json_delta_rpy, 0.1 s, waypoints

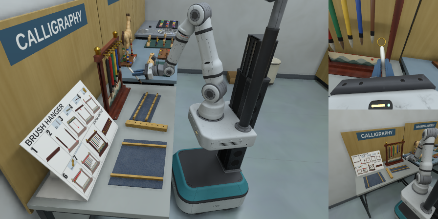R 495 -267 142, 96 -20 -18, -16 -96 21, 10. Base. Camera 507 957 687, -14 -82 -56, -99 16 2

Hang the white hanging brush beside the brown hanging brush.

{"arm": {"position": {"x": 11.4, "y": 8.3, "z": 70.0}, "rotation": {"roll": 2.7, "pitch": -17.8, "yaw": -0.4}, "grip": 0.00}, "base": {"forward": 0.1, "left": 0.0, "turn_left": 0.0}}
